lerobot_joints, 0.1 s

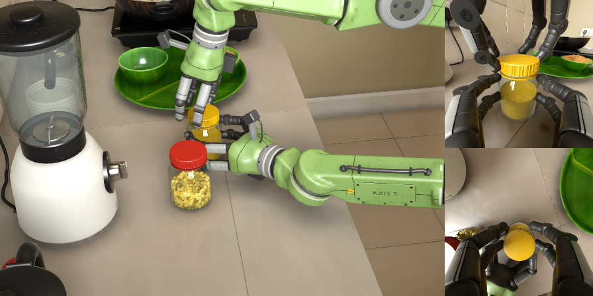R joints -3 54 38 13 31 -112 150, 746 -187 100, 22 -8 -97, -36 -93 0, 36, tips 18 -26 147, 18 26 146, -18 34 148, -18 -33 147. L joints -21 18 39 26 97 -31 5, 726 -178 44, 66 -75 -10, -75 -66 0, 58, tips 19 36 146, 18 -38 147, -18 -38 147, -18 37 146. Torso joints 615. Camera 788 890 786, -7 -81 -58, -99 11 -3
{"right_j1.pos": -3.1, "right_j2.pos": 53.5, "right_j3.pos": 38.1, "right_j4.pos": 13.5, "right_j5.pos": 31.2, "right_j6.pos": -112.5, "right_j7.pos": 150.4, "right_grip.pos": 29, "right_thumb_x.pos": 18.4, "right_thumb_y.pos": -26.1, "right_thumb_z.pos": 146.8, "right_index_x.pos": 18.4, "right_index_y.pos": 26.1, "right_index_z.pos": 146.5, "right_middle_x.pos": -18.4, "right_middle_y.pos": 33.8, "right_middle_z.pos": 147.6, "right_ring_x.pos": -18.4, "right_ring_y.pos": -32.7, "right_ring_z.pos": 147.3, "left_j1.pos": -21.4, "left_j2.pos": 18.4, "left_j3.pos": 39.0, "left_j4.pos": 26.4, "left_j5.pos": 97.4, "left_j6.pos": -31.4, "left_j7.pos": 5.4, "left_grip.pos": 46, "left_thumb_x.pos": 18.6, "left_thumb_y.pos": 36.4, "left_thumb_z.pos": 145.9, "left_index_x.pos": 18.4, "left_index_y.pos": -37.7, "left_index_z.pos": 146.7, "left_middle_x.pos": -18.4, "left_middle_y.pos": -37.7, "left_middle_z.pos": 146.7, "left_ring_x.pos": -18.4, "left_ring_y.pos": 36.7, "left_ring_z.pos": 145.7, "t1.pos": 615.3}

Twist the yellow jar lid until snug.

{"right_j1.pos": -3.2, "right_j2.pos": 53.8, "right_j3.pos": 38.0, "right_j4.pos": 13.1, "right_j5.pos": 30.9, "right_j6.pos": -112.5, "right_j7.pos": 152.1, "right_grip.pos": 46, "right_thumb_x.pos": 18.4, "right_thumb_y.pos": -40.6, "right_thumb_z.pos": 146.8, "right_index_x.pos": 18.4, "right_index_y.pos": 37.5, "right_index_z.pos": 147.0, "right_middle_x.pos": -18.4, "right_middle_y.pos": 30.8, "right_middle_z.pos": 145.1, "right_ring_x.pos": -18.4, "right_ring_y.pos": -30.2, "right_ring_z.pos": 144.8, "left_j1.pos": -22.1, "left_j2.pos": 17.5, "left_j3.pos": 39.8, "left_j4.pos": 26.6, "left_j5.pos": 96.5, "left_j6.pos": -28.8, "left_j7.pos": 5.3, "left_grip.pos": 35, "left_thumb_x.pos": 18.0, "left_thumb_y.pos": 9.0, "left_thumb_z.pos": 138.2, "left_index_x.pos": 20.4, "left_index_y.pos": 5.8, "left_index_z.pos": 130.4, "left_middle_x.pos": -16.4, "left_middle_y.pos": 5.5, "left_middle_z.pos": 130.1, "left_ring_x.pos": -16.4, "left_ring_y.pos": -5.7, "left_ring_z.pos": 130.2, "t1.pos": 615.3}
